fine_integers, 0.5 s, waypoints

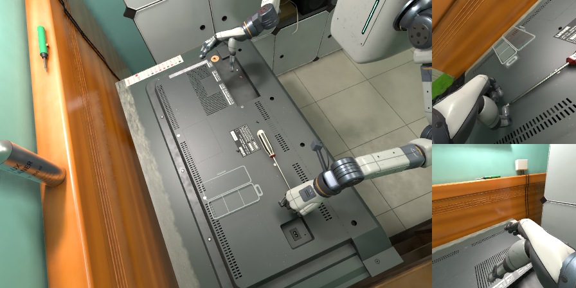R 474 -173 211, 65 39 -66, 67 -71 23, 96, tips 15 -12 123, 21 106 124, 4 106 125, -13 107 122, -28 104 102. L 436 351 81, -2 2 -100, -100 2 2, 12, tips 17 -28 107, 17 -67 108, 6 -44 74, -10 -40 66, -22 -39 59. Camera 620 459 917, -3 -43 -90, -92 37 -15
47420,-17276,21062,-25235,-11537,-12584,9600,1496,-1203,12306,2111,10566,12423,396,10634,12532,-1254,10670,12162,-2813,10438,10222,43571,35130,8145,-21953,22450,481,1211,1704,-2812,10677,1734,-6675,10781,561,-4371,7418,-986,-4007,6565,-2166,-3904,5917

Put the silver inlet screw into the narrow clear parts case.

47416,-17278,21061,-25234,-11537,-12584,9600,1492,-1200,12307,2112,10562,12425,393,10631,12533,-1256,10666,12164,-2814,10435,10224,43651,35075,7985,-21959,22445,477,933,1711,-2933,10641,1751,-6333,10729,665,-4361,7406,-985,-4007,6653,-2066,-3904,5917
